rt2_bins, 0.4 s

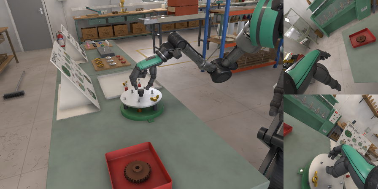R 442 -490 129, 19 -11 -98, 81 -55 22, 30, tips 14 27 124, 24 72 125, 6 72 125, -10 40 66, -22 39 60. L 460 1 264, 0 0 -100, -100 0 0, 96, tips 15 12 123, 21 -106 124, 4 -106 125, -13 -107 122, -28 -104 102. Camera 891 88 468, -54 -71 -46, -77 63 -6

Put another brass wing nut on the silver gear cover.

0 102 57 122 134 137 101 179 128 127 128 128 123 128 128 123 128 128 129 128 128 128 128 128 128 128 128 128 128 0 128 128 128 128 128 128 128 128 128 128 128 128 128 128 128
